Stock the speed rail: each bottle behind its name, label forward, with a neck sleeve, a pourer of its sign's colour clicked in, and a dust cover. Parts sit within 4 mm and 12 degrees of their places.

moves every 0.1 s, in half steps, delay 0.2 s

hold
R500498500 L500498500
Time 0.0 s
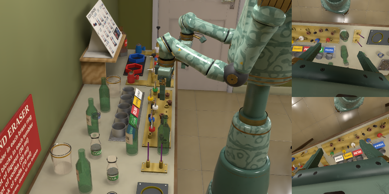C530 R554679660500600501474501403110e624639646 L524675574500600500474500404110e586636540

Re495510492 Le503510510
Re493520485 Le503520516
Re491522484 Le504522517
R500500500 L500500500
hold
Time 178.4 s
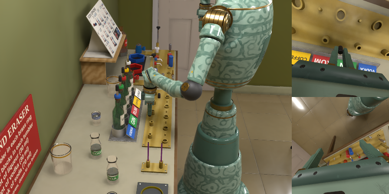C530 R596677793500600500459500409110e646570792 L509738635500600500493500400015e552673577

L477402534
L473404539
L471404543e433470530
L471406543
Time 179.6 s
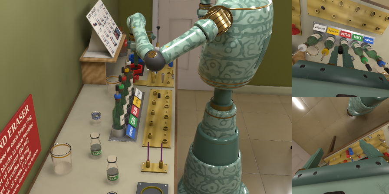C530 R596677793500600501459501409110e646570792 L490679661500600500493500400015e512645595

L454496543502502501500
L474502522
L492502505
hold
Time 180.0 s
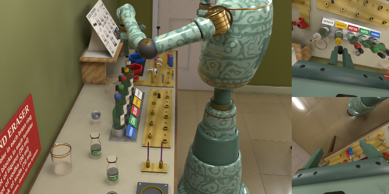C530 R596678793500600500459500409110e646570792 L478673673501600500492500400015e506639609

hold
hold
hold
L502514501
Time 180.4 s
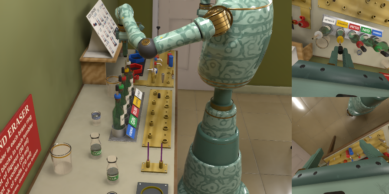C530 R596677793500600500459500409110e646570792 L477673673500600500492500400015e506640610

L504528501
L504534501
L502534501
L502534501e513528505
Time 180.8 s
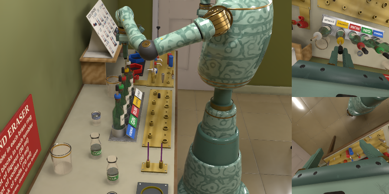C530 R596677793500600500459500409110e646570792 L478678674500600500492500400015e507642610

L503534499e513530505
L501542498
L501540498
L501528498
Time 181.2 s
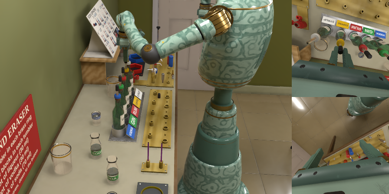C530 R596678793500600500459500409110e646570793 L478683674499600501492501400015e509647611

hold
hold
hold
L503510499
L503504499499500497518
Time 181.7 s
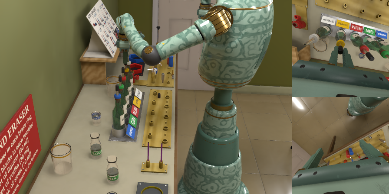C530 R596678793500600500459500409110e646571792 L477685674499600501492501400015e510649611

L501502498
hold
hold
L502498501
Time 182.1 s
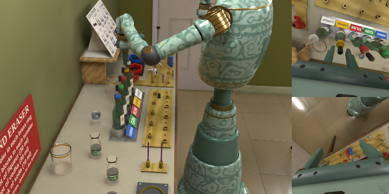C530 R596678793500600500459500409110e646571792 L478686674500600500492500400033e510648611

hold
hold
hold
hold
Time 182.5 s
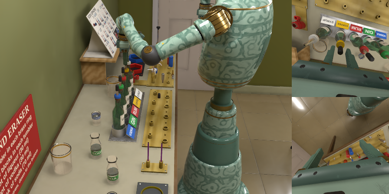C530 R596677793500600500459500409110e646570792 L478686674500600500492500400033e510648611

hold
L532496499500504500500
L563500502500508500500
L577526510500512500500e518526487
L580556520500516500500e529548502
L574574526498516499500e536558513
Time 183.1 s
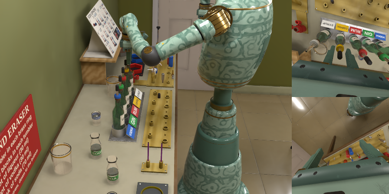C530 R596678793500600500459500409110e646570792 L482685674500600500490500401033e510648609

L568580530498514499500e540562519
L563582530500514500500
L563584530500514500500
L563586530501514498500
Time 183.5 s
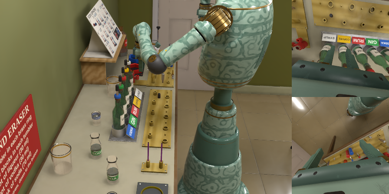C530 R596678793500600500459500409110e646570792 L500700679500600500478500402033e518660611

L562584530500514500500
L560586529502514501500
L556584527502514501500
L542572518500512500500
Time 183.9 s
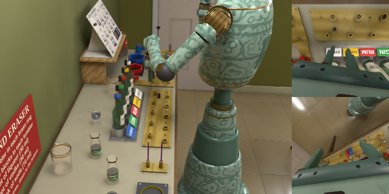C530 R596677793500600500459500409110e646570792 L514719686501600499467499405033e528672616

L529558513500508500500
L514532508
hold
hold
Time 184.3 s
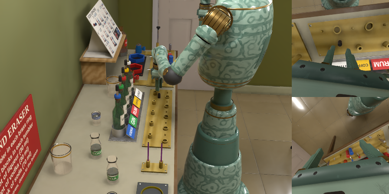C530 R596677793500600500459500409110e646570792 L524735691501600499459500409033e536678620

hold
L499518497500502500500
L500538496
L499540497
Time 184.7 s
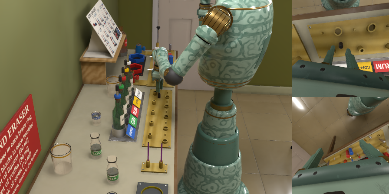C530 R596677793500600500459500409110e646570792 L524737691500600500459500409033e536678620

L499530497502500501500
L501516498
L501504498
L500500500
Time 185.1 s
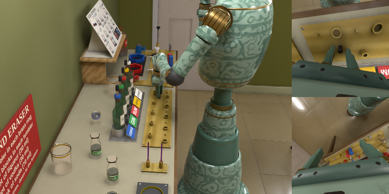C530 R596678793500600500459500409110e646570792 L524745691500600500458500409033e538679621

L500500500500500500477
hold
hold
hold
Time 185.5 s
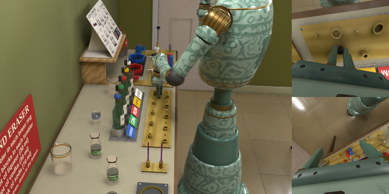C530 R596677793500600500459500409110e646570792 L524745691500600500458500409018e538679621

hold
L500498500500500500494
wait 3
L500472500500496500500
L498440499500494500500
L491420501500492500500
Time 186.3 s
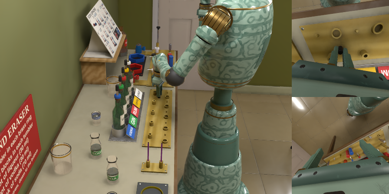C530 R596677793500600500459500409110e646570792 L524745691500600500458500409015e538679621

L482408502500490500500
L473404505498490499500
L466404506499490497500
L459406508501490498500
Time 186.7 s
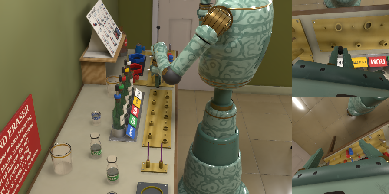C530 R596677793500600500459500409110e646570792 L521726691500600501465501406015e534677619

L457408507500490500500
L455408506498488499500e449448517
L452410508498488499500
L452414510500490500500
